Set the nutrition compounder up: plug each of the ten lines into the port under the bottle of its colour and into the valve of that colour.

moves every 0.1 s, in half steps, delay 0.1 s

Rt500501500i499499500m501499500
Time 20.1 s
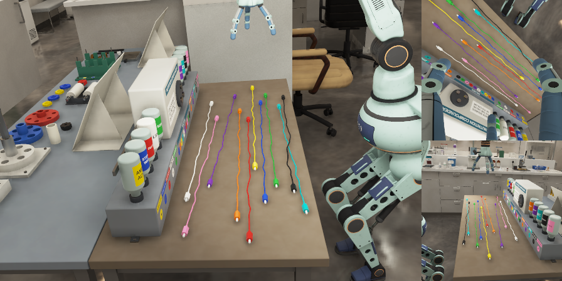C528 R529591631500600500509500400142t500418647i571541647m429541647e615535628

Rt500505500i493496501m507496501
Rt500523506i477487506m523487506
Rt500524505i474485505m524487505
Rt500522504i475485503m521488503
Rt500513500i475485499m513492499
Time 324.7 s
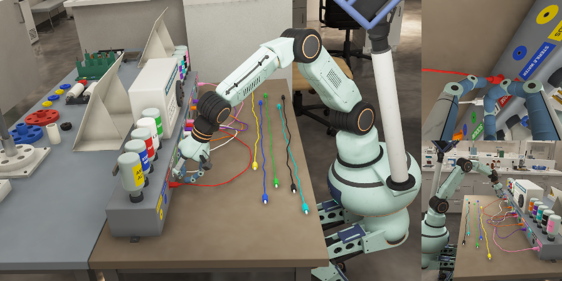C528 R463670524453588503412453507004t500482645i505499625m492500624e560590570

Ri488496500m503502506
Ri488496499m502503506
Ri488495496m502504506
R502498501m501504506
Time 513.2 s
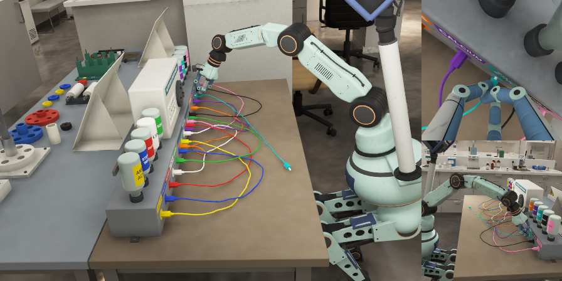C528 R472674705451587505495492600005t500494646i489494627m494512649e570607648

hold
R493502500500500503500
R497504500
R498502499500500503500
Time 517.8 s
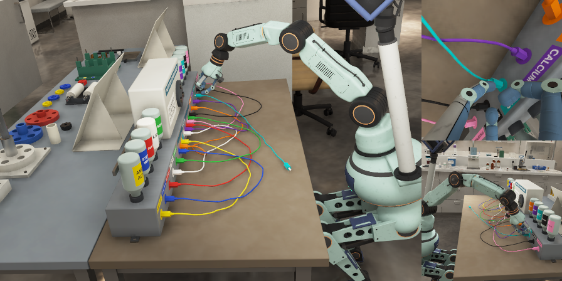C528 R476673704453588504412453508010t500499647i517510608m484510608e572605647

R489498504
R488496503500500500500t500504499
R484492501
R482492501t500507497
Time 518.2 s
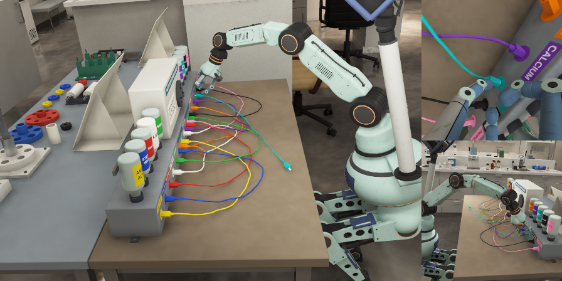C528 R475672705454589504412454508014t500493650i517510608m484510608e571606648

R483498499
R484502501t500512494
R484502501t500517492
R482502501t500519491
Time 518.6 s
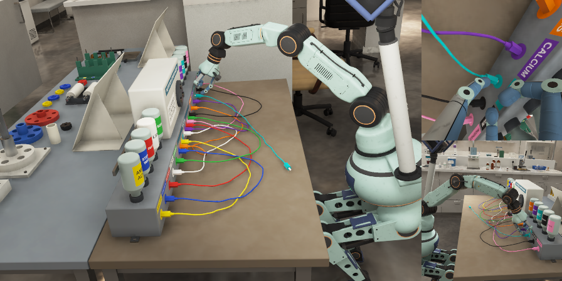C528 R474671705454589504412454508017t500488652i517510608m484510608e570608649

R480502500
R480502500t500521490
R477504500t500523489
R477504500t500524488
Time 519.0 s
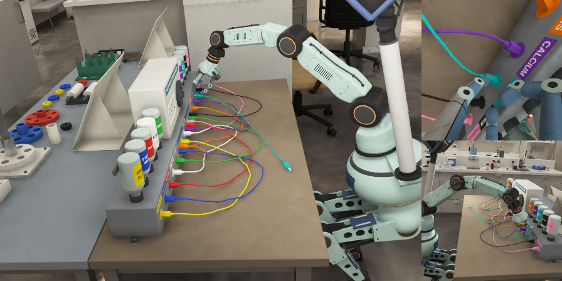C528 R473671705455589504411455508018t500486653i517510608m484510608e569609649

R477504500t500526487
R477504500t500528486
R477502500t500530484
Rt500527484
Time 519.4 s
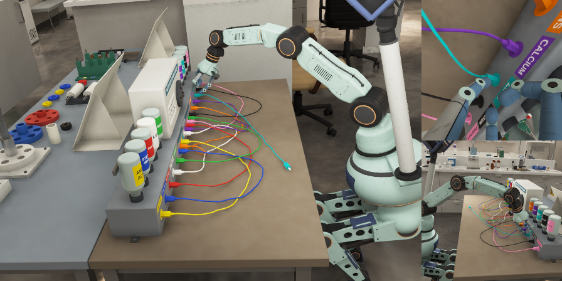C528 R473670705455589504411455508016t500489652i517510608m484510608e568610650

Rt500528483
R478506499t500529482
R476506499t500530481
R488510499t500530480
R512516497t500531479
R524510495t500531477
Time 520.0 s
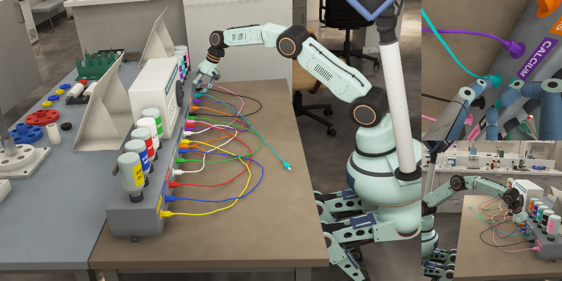C528 R474672705455589504411455508012t500495649i517510608m484510608e569610650

R515486497t500526478
R510482500t500496503
Rt500485513
Rt500484514
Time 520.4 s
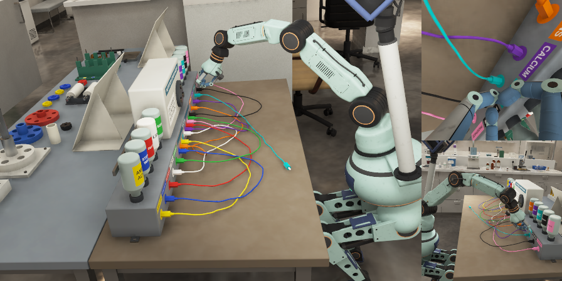C528 R477670705453588504412453508021t500518633i517510608m484510608e572604647

Rt500488509
Rt500491506
Rt500497499i491495503m509495503
Rt500486503
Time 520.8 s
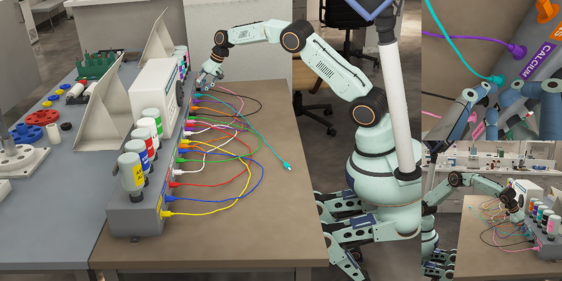C528 R477670705453588504412453508011t500503645i517510608m484510608e572604647

Rt500482503i491495503m509494503
Rt500483503i490494502m510494502
Rt500488501i490494502m509495502
Rt500495499i490495501m508497503
